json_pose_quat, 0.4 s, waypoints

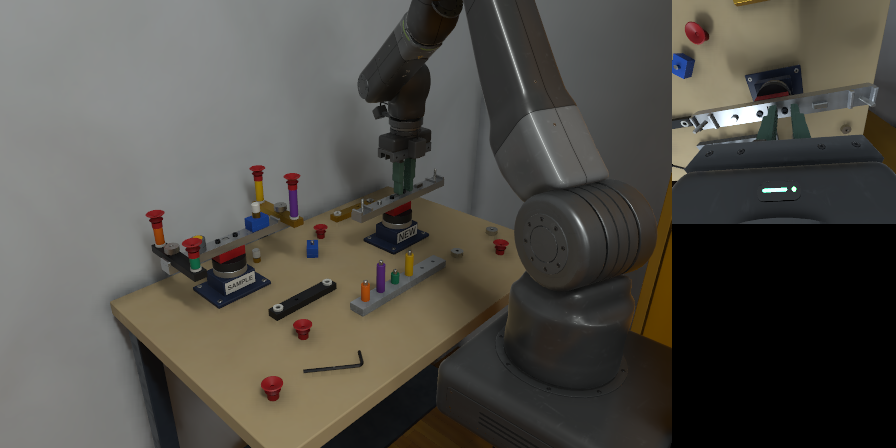R 538 -248 920, 0 0 -100, -10 -100 0, 19. Base. Camera -165 622 1380, 65 -62 -44, -70 -72 -2
{"arm": {"position": [0.538, -0.248, 0.920], "rotation": [0.001, -0.999, 0.049, -0.001], "gripper": 0.019}, "base": [0.000, 0.000, 0.000]}

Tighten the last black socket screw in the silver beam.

{"arm": {"position": [0.537, -0.249, 0.921], "rotation": [0.001, -0.968, -0.250, 0.001]}}
